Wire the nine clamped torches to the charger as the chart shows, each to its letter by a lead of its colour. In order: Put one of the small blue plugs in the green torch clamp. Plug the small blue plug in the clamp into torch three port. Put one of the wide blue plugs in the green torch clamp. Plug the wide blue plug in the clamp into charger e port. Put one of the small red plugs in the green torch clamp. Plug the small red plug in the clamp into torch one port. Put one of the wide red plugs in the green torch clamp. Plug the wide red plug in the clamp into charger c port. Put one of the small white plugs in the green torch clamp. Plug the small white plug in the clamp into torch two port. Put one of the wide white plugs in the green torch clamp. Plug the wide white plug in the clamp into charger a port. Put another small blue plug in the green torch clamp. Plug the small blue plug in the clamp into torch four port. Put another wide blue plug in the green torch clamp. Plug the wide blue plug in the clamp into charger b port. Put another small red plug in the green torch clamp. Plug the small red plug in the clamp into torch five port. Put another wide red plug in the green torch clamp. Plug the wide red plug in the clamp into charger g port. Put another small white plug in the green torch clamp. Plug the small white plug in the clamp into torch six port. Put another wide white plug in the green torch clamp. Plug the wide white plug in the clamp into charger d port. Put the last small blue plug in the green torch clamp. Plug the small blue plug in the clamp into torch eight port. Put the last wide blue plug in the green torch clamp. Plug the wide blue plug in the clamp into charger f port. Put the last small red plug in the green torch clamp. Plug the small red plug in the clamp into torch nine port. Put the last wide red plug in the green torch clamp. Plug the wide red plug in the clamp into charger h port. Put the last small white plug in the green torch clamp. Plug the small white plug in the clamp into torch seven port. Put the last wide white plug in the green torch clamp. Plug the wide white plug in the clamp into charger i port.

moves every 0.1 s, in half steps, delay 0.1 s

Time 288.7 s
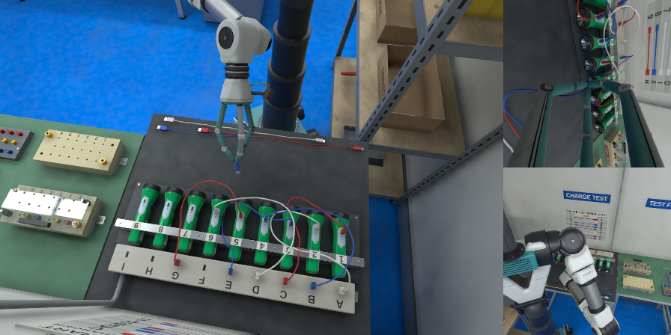C565 R485668333499572430431449449001t500494699i507503699m494504700e445619463

R399458463532462524500t500509497i489494496m512492495e328414376
R399460461532462524500t500507497i491496496m510493495e342396377
R401460459532462524500e357382380
R403464459530462524500t500508497i490495496m511493495e377376389
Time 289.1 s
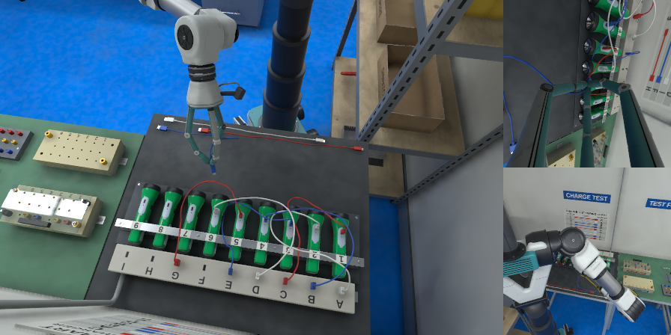C565 R468663329503582443450452428001t500494699i506503699m494504700e417608446

R412468456528462524500t500507498i491496497m510494496e406390399
R420476456528462524500e439422414
R434486453524460524500e460440417
R444498452522460524500
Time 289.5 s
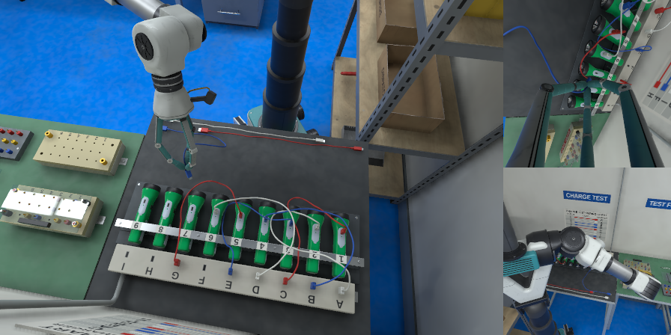C565 R454659323502590457472459413001t500494699i506503699m494504700e401590430

R454506451520458525500
R460512449520458525500
R462514449520456525500
R466516450520458525500
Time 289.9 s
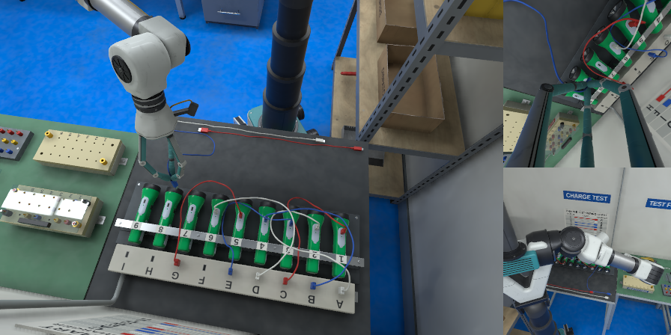C565 R446661316499595468498468405001t500494699i506503699m494504700e396582416

R472518452522460524500
R479520457524464522500e500404368
R489522465526470520500
R500522472525476518500
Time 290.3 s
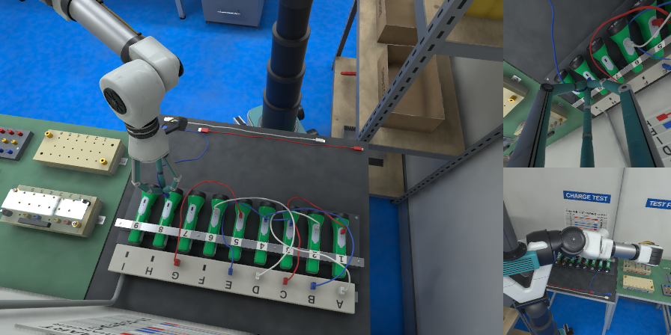C565 R441665308492598480524482405001t500494699i506503699m494504700e394566392

R502520478525484518500
R499516482525488518500t500508497i490495496m512492495e584318315
R497514484525490518500t500509496i488494495m513492494e609332321
R499514484525492518500t500510496i487493494m514491494
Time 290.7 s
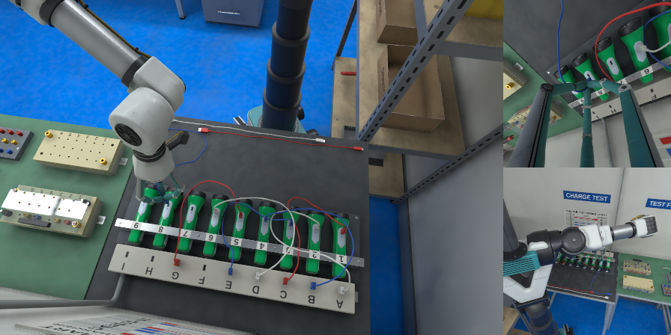C565 R441668306485598491532497405001t500494699i506503699m494504700e400547372

R505512488521492512500
hold
Rt500507498i491496497m510493496
hold
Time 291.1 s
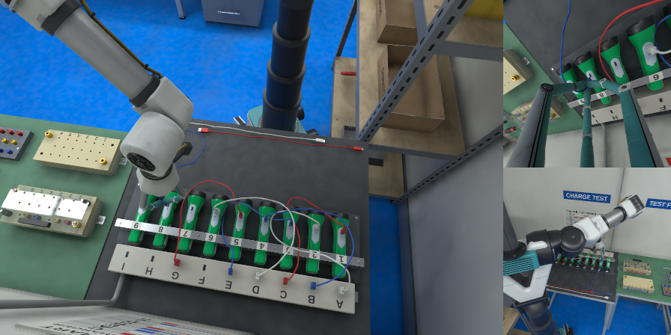C565 R440670304478598501536509407001t500494699i506503699m494504700e415531352

hold
hold
R504504504502500506500
R507512508503500508500
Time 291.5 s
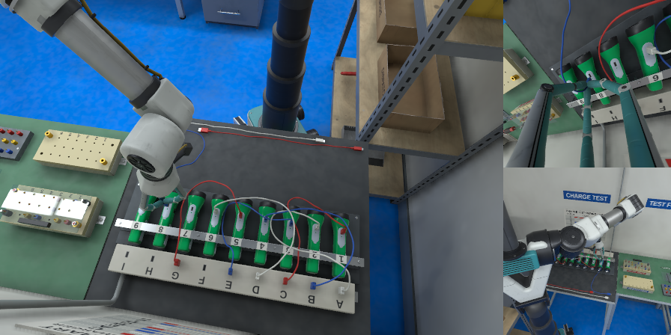C565 R440671304478598501536509407001t500494699i506503699m494504700e416531352

R507512508503500508500
hold
hold
hold
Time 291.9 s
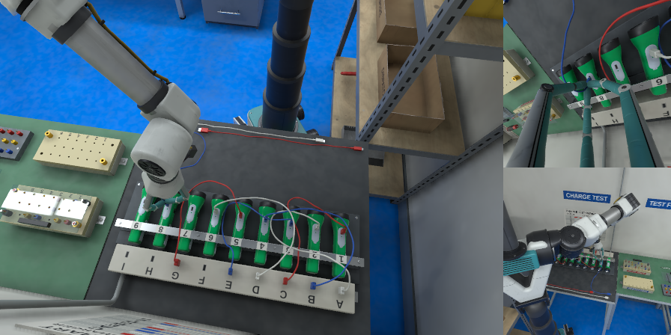C565 R441672305474597503536512407001t500494699i506503699m494504700e420531348

hold
hold
hold
R502498502
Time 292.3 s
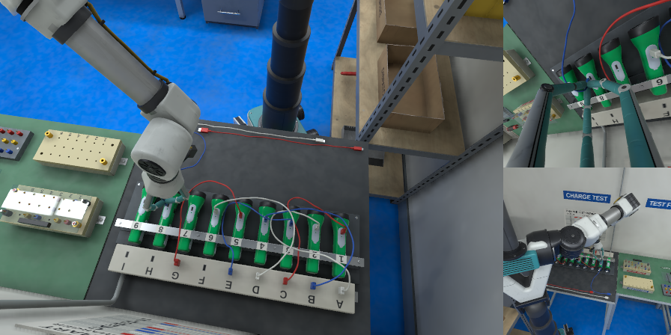C565 R441672305474597503536512407001t500494699i506503699m494504700e420531348

R502502502
R502506504
R498510506500500494500
R493512509499500488500
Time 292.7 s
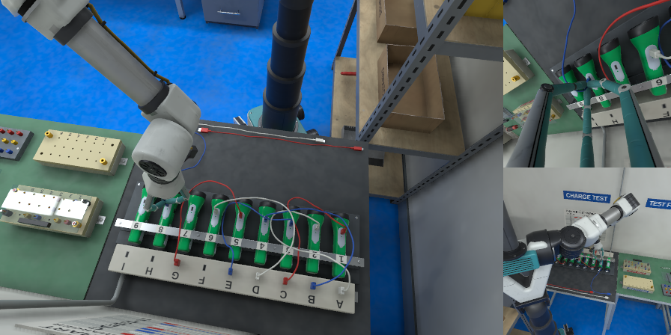C565 R441673305475597502536512407001t500494699i506503699m494504700e420531347

R489514511499500482500t500509497i489494496m513492495
R487516513499500480500t500510496i488494495m514492494
R489520513499500484500t500511496i487493495m515491494
R493522511499500490500
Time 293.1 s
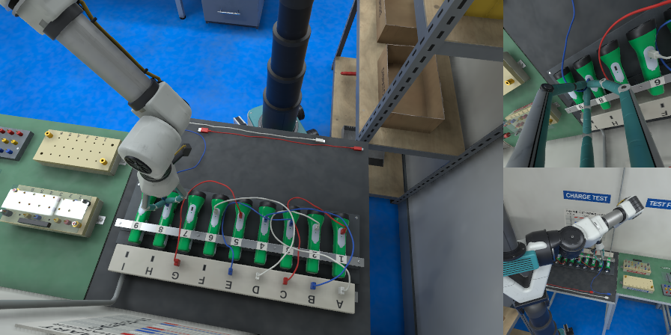C565 R440674306483598501537508407001t500494699i506503699m494504699e416533352

hold
R499514510
hold
hold
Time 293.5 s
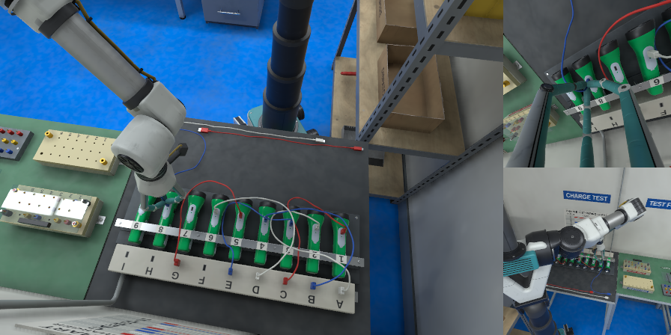C565 R440675305486599500537506407000t500494699i506502699m494504699e413534354

R499514510t500509497i489494496m513492495
R501512508i489495496
R502506504t500508497i490495496m512493496
R502498502
R502496502t500504498i494498497m507496497
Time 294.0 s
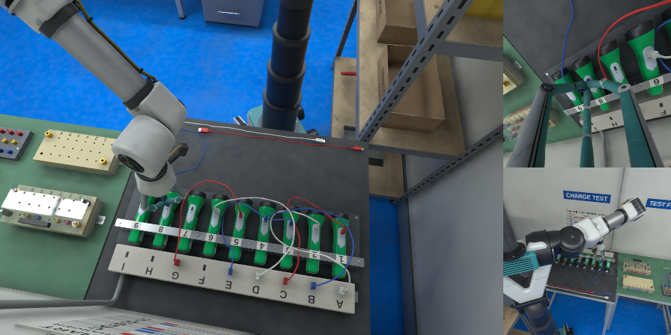C565 R441675305486599500537506407001t500494699i506502699m494504699e413534354

Rt500497499i501502499m500500499
Rt500493500i506505500m494503500
Rt500493501i506505501m493504501
Rt500495501
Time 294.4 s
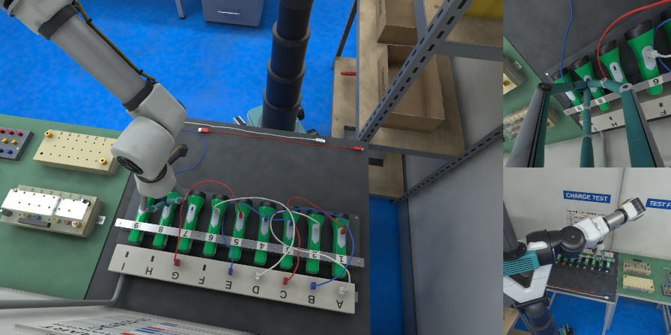C565 R441675305486599501537506407006t500490698i508504698m492504699e414534354

R502492504t500497501i503502501m497502501
R504468504496500498500t500498500m498501500
R504444506492500497500t500498500i502501500
R505434510488500495500e423546596
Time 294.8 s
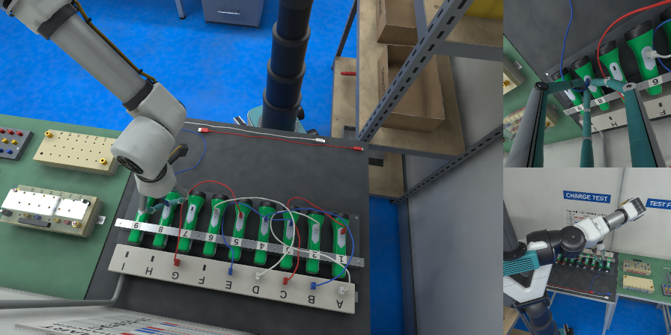C565 R441674305486599501537506407018t500484700i513508700m486508700e413534355

R511440515488498495500e413600623
R511450517488496495500e420654638
R511456517486496495500e442660633
R505458534484492495500t500498500i502501500m498501500
